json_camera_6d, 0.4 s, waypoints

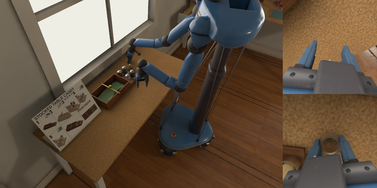R -117 -330 2010, -18 63 76, 28 -71 65, 45. L 6 -68 1645, -1 68 74, 98 -14 14, 62. Base. Camera 2050, 1 -67 -74
{"right": {"position": [-0.117, -0.330, 2.010], "rotation": [-0.944, -0.325, 0.050, 0.278, -0.706, 0.652], "gripper": 0.045}, "left": {"position": [0.006, -0.068, 1.645], "rotation": [-0.200, -0.723, 0.661, 0.980, -0.143, 0.140], "gripper": 0.062}, "base": [0.000, 0.000, 0.000]}

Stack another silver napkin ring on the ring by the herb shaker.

{"right": {"position": [-0.114, -0.357, 1.965], "rotation": [-0.978, -0.197, -0.069, 0.100, -0.733, 0.673], "gripper": 0.035}, "left": {"position": [0.006, -0.068, 1.644], "rotation": [-0.200, -0.723, 0.661, 0.980, -0.143, 0.141], "gripper": 0.062}, "base": [0.000, 0.000, 0.000]}
